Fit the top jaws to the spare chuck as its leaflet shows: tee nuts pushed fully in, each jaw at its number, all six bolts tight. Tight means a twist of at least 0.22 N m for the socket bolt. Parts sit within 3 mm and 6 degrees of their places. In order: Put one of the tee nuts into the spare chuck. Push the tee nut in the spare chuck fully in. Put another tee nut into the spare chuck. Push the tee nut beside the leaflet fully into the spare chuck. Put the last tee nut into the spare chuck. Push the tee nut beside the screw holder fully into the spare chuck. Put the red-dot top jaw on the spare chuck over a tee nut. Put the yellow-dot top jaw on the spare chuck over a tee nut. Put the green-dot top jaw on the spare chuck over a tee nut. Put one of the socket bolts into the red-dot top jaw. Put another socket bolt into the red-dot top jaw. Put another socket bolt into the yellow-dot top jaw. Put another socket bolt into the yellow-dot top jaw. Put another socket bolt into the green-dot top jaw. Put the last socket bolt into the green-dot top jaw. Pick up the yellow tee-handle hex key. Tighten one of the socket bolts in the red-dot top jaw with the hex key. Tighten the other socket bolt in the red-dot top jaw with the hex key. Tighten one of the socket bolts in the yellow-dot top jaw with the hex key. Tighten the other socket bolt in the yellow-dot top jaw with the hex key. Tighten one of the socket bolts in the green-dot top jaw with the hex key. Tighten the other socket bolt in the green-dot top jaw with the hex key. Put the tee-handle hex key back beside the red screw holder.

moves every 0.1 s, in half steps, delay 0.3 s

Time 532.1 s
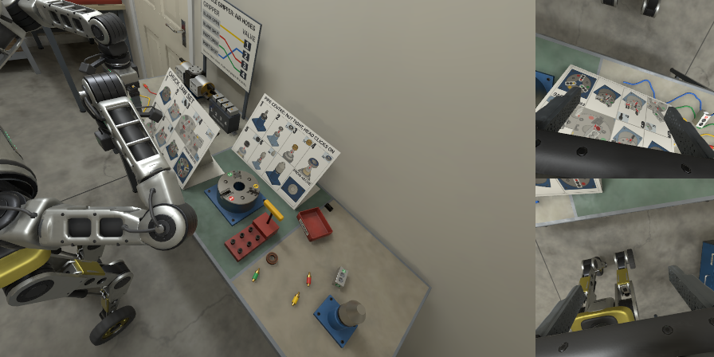C549 R433634357500600500574500433110e474612307 L412631415500600500426500567110e345586439

hold
B500500497
B500500490
B500500481
B500500471
R501500498 L501500498 B500500461
B500500453
L501500498 B500500446
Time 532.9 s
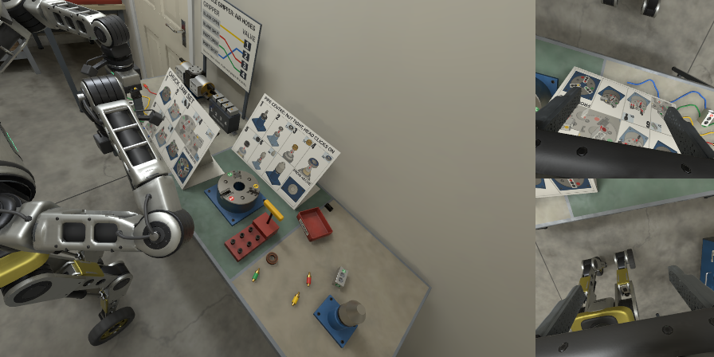C549 R434634351500600500569500428110e472612300 L418631411500600500431500572110e351586440

B500500439
B500500433
L501500498 B500500429
R499500497 B500500425
B500500422
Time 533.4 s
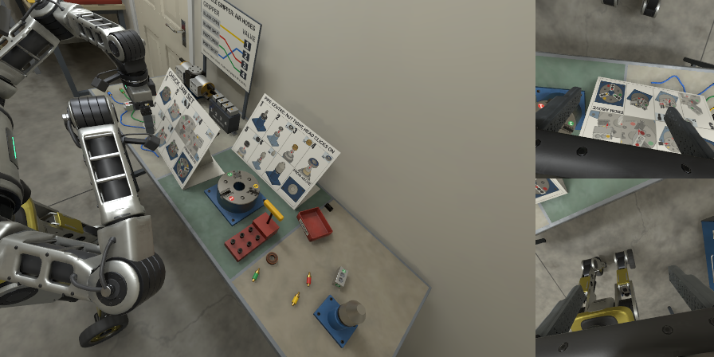C549 R436634331500600500550500414110e461612275 L434631393500600500449500586110e374586437

B500500421
B500500422
B500500423
B500500426
B500500429
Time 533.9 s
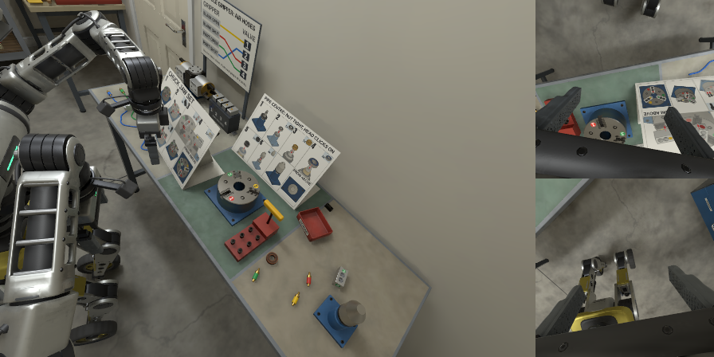C549 R432634308500600500525500403110e438612244 L446631368500600500474500597110e403586425

B500500434
B500500440
R500500502 B500500447
L500500502 B500500455
B500500463
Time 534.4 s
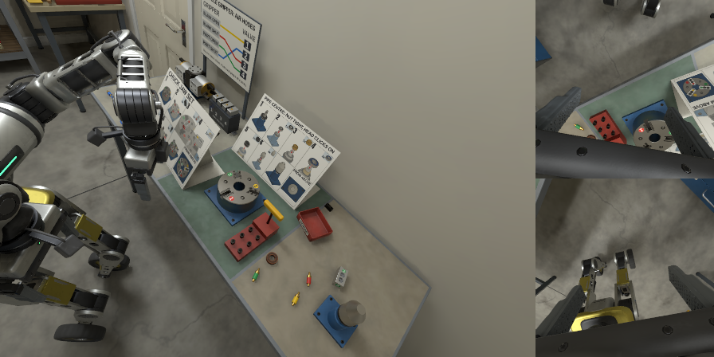C549 R421634286500600500497500400110e411612224 L452631340500600500503500600110e425586408

B500500472
B500500482
R502500502 L500500502 B500500492
B505500498
B516500500
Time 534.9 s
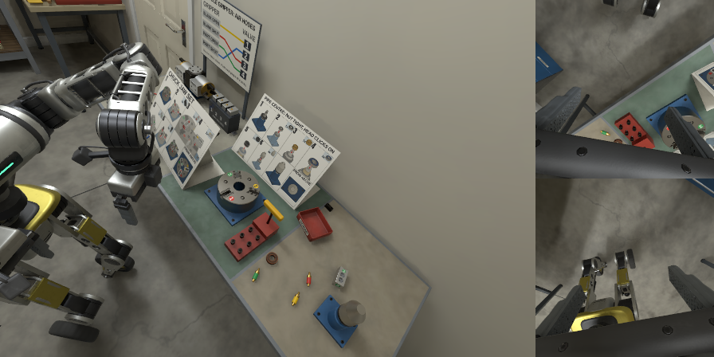C549 R415634279500600500486500401110e397612218 L452631329500600500514500599110e434586398

B531500501
B543500501
B552500500
B557500500
L500500500 B558500500
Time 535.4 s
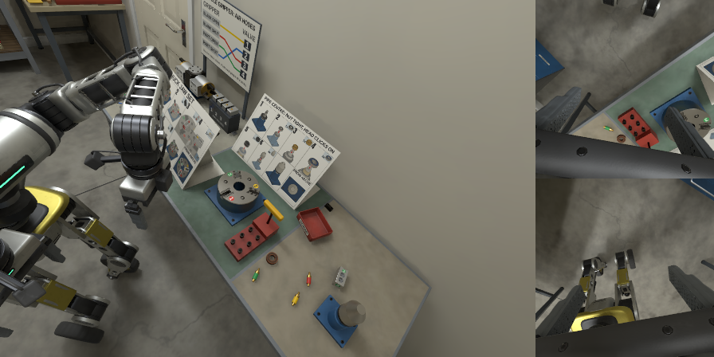C549 R427634277500600500486500401110e409612216 L464631327500600500514500599110e446586397

B555500500
B547500500
B537500501
B524500501
B510500500
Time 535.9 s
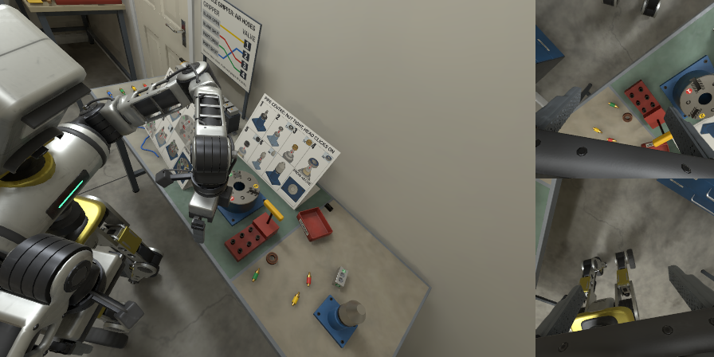C549 R458634273500600500486500401110e439612212 L494631323500600500514500599110e476586392

B501500504
B498500513
B499500525
B500500535
R502500502 B501500544
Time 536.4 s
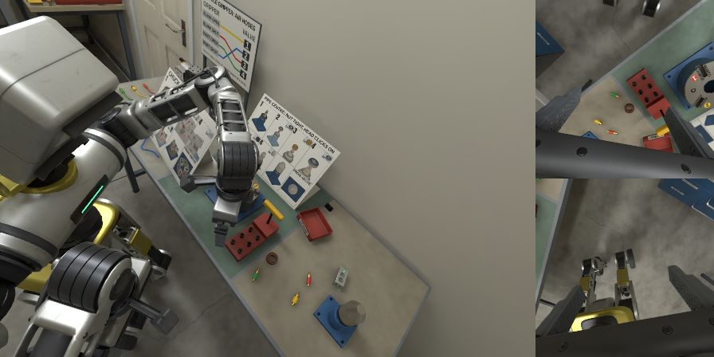C549 R465634274500600500489500401110e447612212 L500631325500600500511500599110e481586393

L498500502 B501500552
B500500559
L500500502 B500500565
B500500571
B500500575
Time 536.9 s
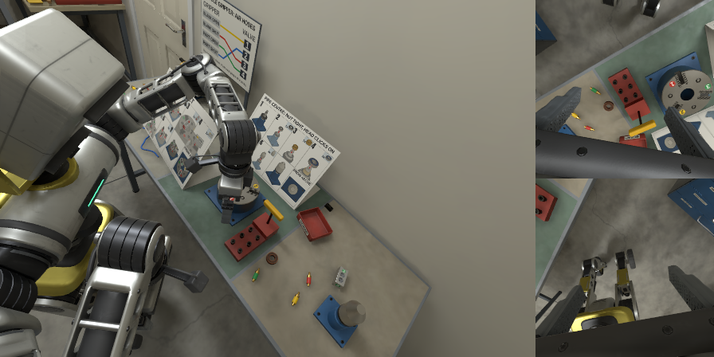C549 R474634286500600500506500400110e467612222 L499631342500600500494500600110e468586407

R500500502 B500500577
L500500502 B500500577
B500500577
L500500500 B500500575
B500500571
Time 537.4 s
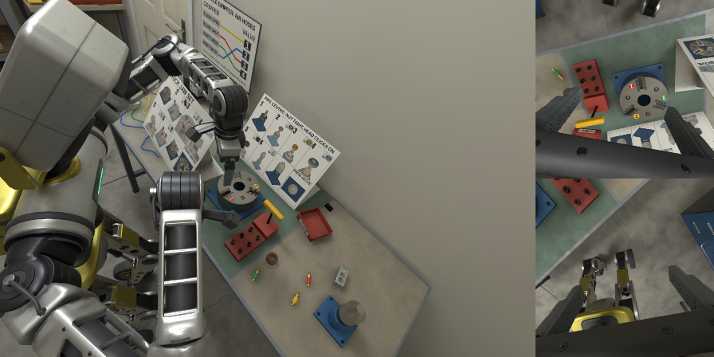C549 R482634309500600500534500406110e495612246 L491631371500600500466500594110e442586423

B500500567
B500500561
B500500554
R501500498 B500500545
L501500498 B500500536
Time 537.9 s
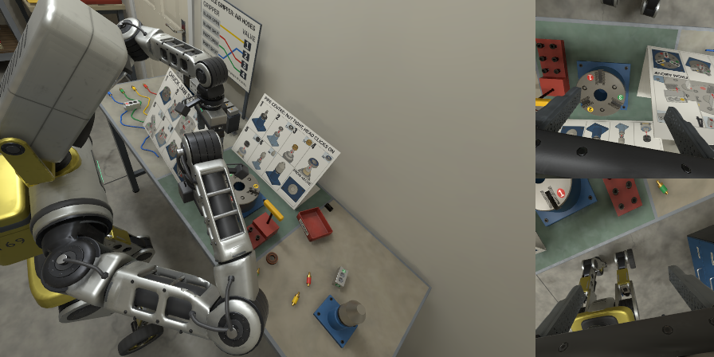C549 R484634334500600500560500420110e513612275 L475631395500600500440500580110e415586432

B500500527
L501500498 B500500517
R500500497 L501500498
hold
hold
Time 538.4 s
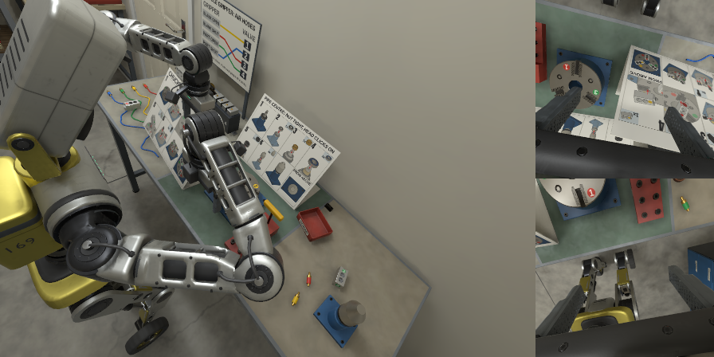C549 R483634343500600500568500427110e519612290 L467631403500600500432500573110e402586433

hold
hold
L503500525500486500500
L508500552500470500500
L510500576500456500500
L513498591500446500500
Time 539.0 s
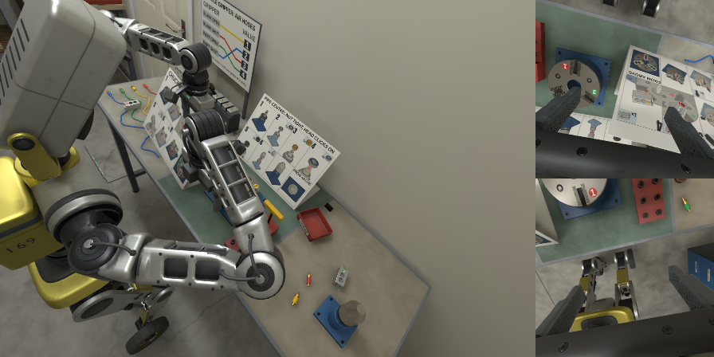C549 R483634343500600500568500426110e519612290 L467631403500600500431500572110e402587433

L515498595500444500500
L515500595500444500500
L514500594500444500500e507502498
L513498588502448501500
L510498569503460500500
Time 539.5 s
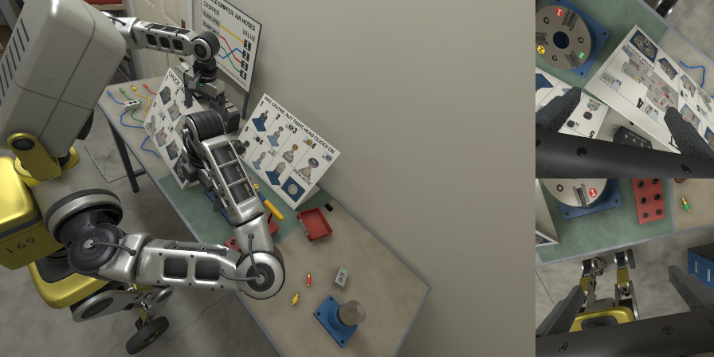C549 R483634343500600500568500426110e519612290 L471631426500600499406500534110e401589435

L507500546501474498500
L503500522501486498500
L501500506
hold
hold
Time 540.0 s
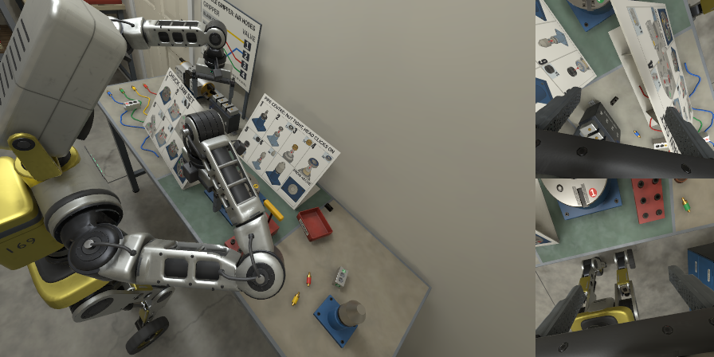C549 R483634343500600500568500426110e519612290 L474630445500600499400500496110e404590434

hold
L486498525500500500460
L468498551500500500460
L448500568500500500460
L431500570500500500460e445502526
L416500564500498500460e428500528
